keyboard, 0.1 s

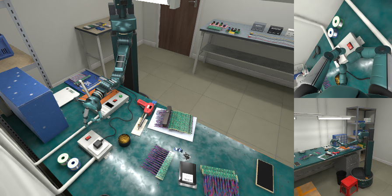R -331 689 564, -28 71 -65, 25 71 66, 10, tips 0 0 153, 17 10 113, -17 10 113. Base. Camera 1560, 0 66 75, 100 0 0

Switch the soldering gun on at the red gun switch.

> a1 f6 s5
